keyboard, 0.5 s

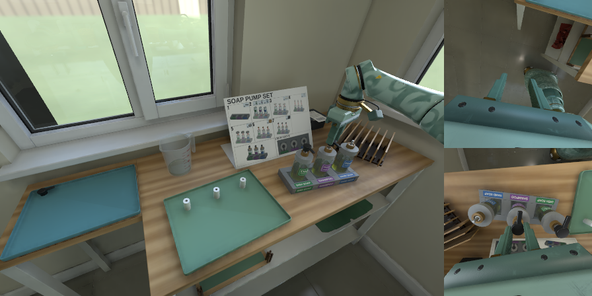R 386 361 527, 0 100 1, -84 1 -55, 24. L -496 327 35, -1 100 0, 91 1 40, 46. Base. Head -24 37. Camera 553, 0 60 80, 100 0 0

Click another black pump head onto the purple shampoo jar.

R> f4 x24
